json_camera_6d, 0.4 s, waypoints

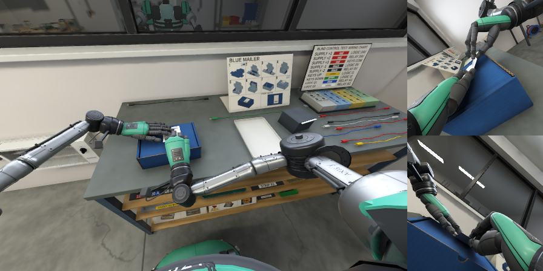R -119 18 519, -22 -25 94, -11 -95 -28, 0, tips 16 40 124, 21 51 125, 4 52 125, -12 47 121, -28 49 110. L -226 38 605, 30 60 74, -92 39 6, 31, tips 56 -104 75, 26 -144 95, 4 -155 100, -18 -145 97, -40 -123 85. Base. Head -12 41. Camera 496, 2 -70 -72
{"right": {"position": [-0.119, 0.018, 0.519], "rotation": [-0.970, 0.165, -0.177, -0.111, -0.954, -0.277], "gripper": 0.000, "thumb": [0.016, 0.040, 0.124], "index": [0.021, 0.051, 0.125], "middle": [0.004, 0.052, 0.125], "ring": [-0.012, 0.047, 0.121], "little": [-0.028, 0.049, 0.110]}, "left": {"position": [-0.226, 0.038, 0.605], "rotation": [0.248, 0.698, -0.671, -0.920, 0.387, 0.062], "gripper": 0.031, "thumb": [0.056, -0.104, 0.075], "index": [0.026, -0.144, 0.095], "middle": [0.004, -0.155, 0.100], "ring": [-0.018, -0.145, 0.097], "little": [-0.040, -0.123, 0.085]}, "base": [0.000, 0.000, 0.000], "head": [-0.201, 0.720]}

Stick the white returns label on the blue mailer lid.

{"right": {"position": [-0.119, 0.018, 0.519], "rotation": [-0.970, 0.164, -0.178, -0.111, -0.955, -0.277], "gripper": 0.000, "thumb": [0.018, 0.055, 0.119], "index": [0.020, 0.042, 0.122], "middle": [0.004, 0.047, 0.123], "ring": [-0.012, 0.045, 0.120], "little": [-0.028, 0.049, 0.110]}, "left": {"position": [-0.224, 0.047, 0.609], "rotation": [0.246, 0.698, -0.673, -0.923, 0.381, 0.058], "gripper": 0.029, "thumb": [0.056, -0.104, 0.075], "index": [0.027, -0.142, 0.098], "middle": [0.005, -0.153, 0.103], "ring": [-0.018, -0.146, 0.096], "little": [-0.040, -0.123, 0.085]}, "base": [0.000, 0.000, 0.000], "head": [-0.200, 0.720]}
